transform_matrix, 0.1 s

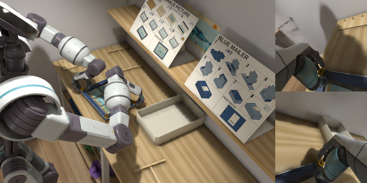R 663 114 53, 0 -1 -100, 79 -61 0, 32, tips 21 31 153, 34 85 154, 8 84 154. L 427 373 54, -1 0 -100, 70 -71 -1, 32, tips 22 -32 153, 34 -83 154, 9 -84 154. Base. Camera -25 -972 1342, 40 61 -68, 86 -51 5
right matrix: 0.609 0.793 0.000 0.663 0.793 -0.609 -0.005 0.114 -0.004 0.003 -1.000 0.053; gripper: 0.032; thumb: 0.021 0.031 0.153; index: 0.034 0.085 0.154; middle: 0.008 0.084 0.154
left matrix: 0.714 0.700 -0.007 0.427 0.700 -0.714 0.003 0.373 -0.003 -0.007 -1.000 0.054; gripper: 0.032; thumb: 0.022 -0.032 0.153; index: 0.034 -0.083 0.154; middle: 0.009 -0.084 0.154
base: 0.000 0.000 0.000

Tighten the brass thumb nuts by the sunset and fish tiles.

right matrix: 0.538 0.843 0.001 0.663 0.843 -0.538 -0.005 0.114 -0.004 0.003 -1.000 0.054; gripper: 0.031; thumb: 0.021 0.033 0.153; index: 0.034 0.085 0.155
left matrix: 0.647 0.762 -0.003 0.428 0.762 -0.647 0.001 0.373 -0.002 -0.003 -1.000 0.054; gripper: 0.031; index: 0.033 -0.084 0.154; middle: 0.009 -0.084 0.155
